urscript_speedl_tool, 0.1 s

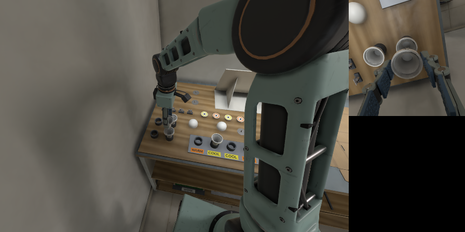R -30 515 415, -1 100 0, -19 0 -98, 54. Base. Camera 693, 0 77 64, 100 0 0

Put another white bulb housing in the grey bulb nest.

speedl(in_tool([0.231, 0.003, 0.039, 0.00, 0.00, 0.00]), a=5)
rq_move(165)
set_base([0.000, 0.000, 0.00])
